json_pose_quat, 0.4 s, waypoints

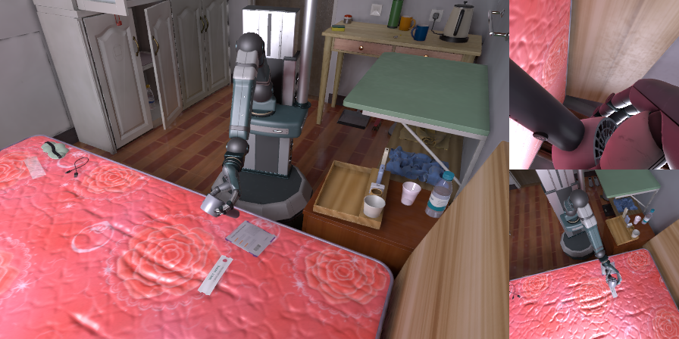R 738 32 213, 78 -51 -37, 57 82 9, 55, tips 16 11 125, 21 81 125, 4 80 125. Base. Camera 1474 367 906, -79 -22 -57, -27 96 1
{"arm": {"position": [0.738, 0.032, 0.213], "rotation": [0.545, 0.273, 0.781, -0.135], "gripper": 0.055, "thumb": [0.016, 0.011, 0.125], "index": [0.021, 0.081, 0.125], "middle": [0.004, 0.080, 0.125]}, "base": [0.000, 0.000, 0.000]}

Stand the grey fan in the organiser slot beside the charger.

{"arm": {"position": [0.708, 0.175, 0.238], "rotation": [0.619, 0.163, 0.764, -0.083], "gripper": 0.040, "thumb": [0.015, 0.039, 0.120], "index": [0.021, 0.063, 0.122], "middle": [0.004, 0.071, 0.124]}}
